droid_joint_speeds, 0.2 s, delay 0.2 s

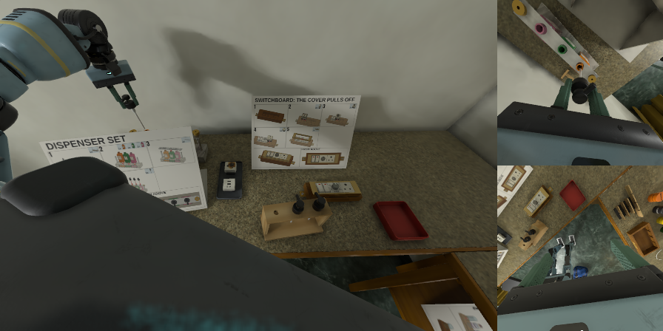R joints -2 139 35 86 135 -97 23, 438 -358 499, 0 0 -100, 0 -100 0, 110. L joints 127 73 -103 63 -87 97 47, 458 644 275, 1 0 -100, -84 55 -1, 31. Torso joints 471. Base. Head 25 50. Camera 140 33 586, 58 27 -77, 42 -91 0

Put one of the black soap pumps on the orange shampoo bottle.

[0.00, 0.00, 0.00, 0.00, 0.00, 0.00, 0.00, 0.00, -0.07, 0.06, 0.00, 0.10, 0.00, -0.13, 0.05, 0.99, 0.000, 0.000, 0.000, 0.00, 0.00, 0.00]
